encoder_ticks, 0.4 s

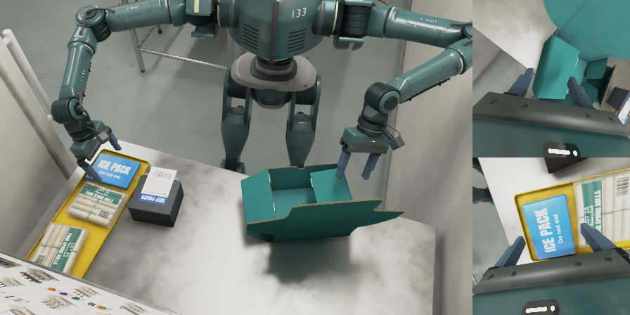R joints 75 75 -85 84 -78 75 -76, 450 -446 62, 5 26 -96, 99 -15 1, 110. L joints 114 67 -118 125 -106 60 84, 457 246 155, 45 -13 -88, 30 -91 29, 69. Torso joints 444. Base. Camera 1072 44 1005, -59 -10 -80, -15 99 -1
2902,2904,1078,3000,1164,2905,1180,110,3348,2809,708,3472,847,2726,3005,69,444,0,0,2048

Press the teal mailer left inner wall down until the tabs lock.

2902,2904,1078,3000,1163,2905,1180,110,3262,2884,708,3439,867,2511,2917,69,444,0,0,2048
